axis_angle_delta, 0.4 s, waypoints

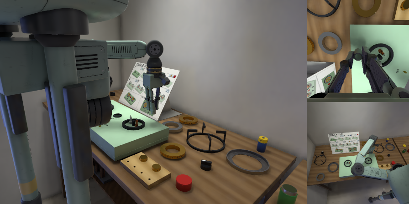R 604 58 148, 2 0 -100, -98 20 -2, 20. Base. Camera -72 -451 445, 76 57 -31, 61 -79 3

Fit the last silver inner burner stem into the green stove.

position: -6.9 5.0 0.4; rotation: 0.00 1.00 -0.04 0.6; gripper: 0.0
base: 0.0 0.0 0.0
